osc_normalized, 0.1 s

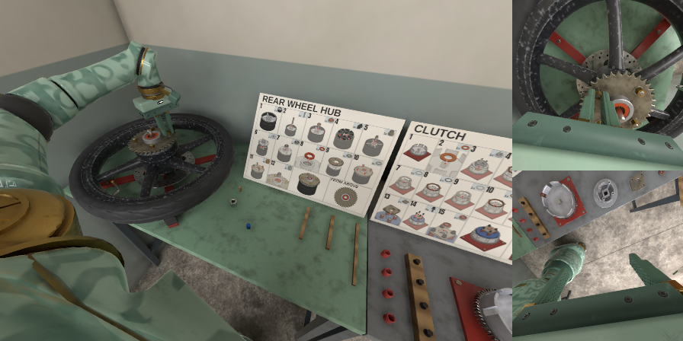R 313 -477 341, 1 1 -100, 1 -100 -1, 110. L 433 607 170, 0 1 -100, -99 10 0, 12. Base. Head 35 45. Camera 151 46 531, 58 41 -71, 57 -82 0

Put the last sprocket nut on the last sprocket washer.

[0.000, 0.000, 0.000, 0.000, 0.000, 0.000, -1.00, 0.002, 0.001, -0.001, 0.000, 0.000, 0.000, 0.51, 0.000, 0.000, 0.000, 0.000, 0.000]
